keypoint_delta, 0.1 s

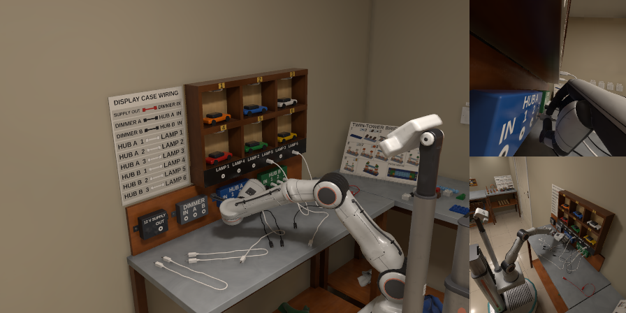R 51 751 1717, 9 61 79, 60 -67 44, 0, tips 24 52 154, 26 81 156, 9 64 89, -14 61 80, -31 59 72. Base. Camera 835, -1 31 95, 100 4 0

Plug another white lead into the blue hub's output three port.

R497501504499500500499500500t503516492i503484491m500500500r500500500l501500500 B500500500
